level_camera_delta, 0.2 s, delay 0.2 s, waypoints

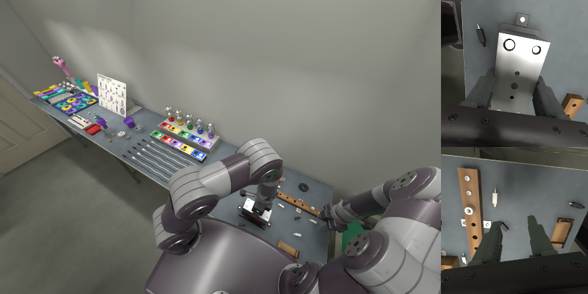R 464 738 174, -1 100 0, -25 0 -97, 42. L 182 763 244, 0 100 0, 50 0 86, 58. Base. Camera 867, 0 76 65, 100 0 0

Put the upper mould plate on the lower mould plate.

R500500500500501500501 L500501502500499499490 B500500500
